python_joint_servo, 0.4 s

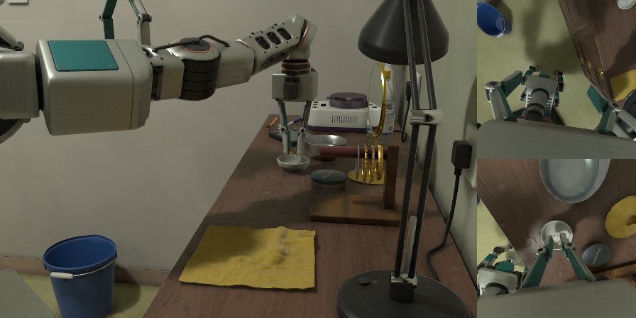R joints 103 16 -68 31 113 -122 26, 794 -307 60, 0 0 -100, 50 -87 0, 19. L joints 143 -3 -92 73 -94 120 -144, 489 -78 303, 0 0 -100, 0 -100 0, 144. Torso joints 174. Camera -82 -1109 397, 63 72 -30, 75 -66 -1
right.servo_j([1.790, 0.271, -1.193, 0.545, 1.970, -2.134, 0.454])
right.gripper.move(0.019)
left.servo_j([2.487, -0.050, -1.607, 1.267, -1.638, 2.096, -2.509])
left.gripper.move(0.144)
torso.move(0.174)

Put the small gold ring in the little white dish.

right.servo_j([1.778, 0.273, -1.194, 0.546, 1.958, -2.117, 0.442])
right.gripper.move(0.016)
left.servo_j([2.486, -0.051, -1.607, 1.266, -1.638, 2.096, -2.510])
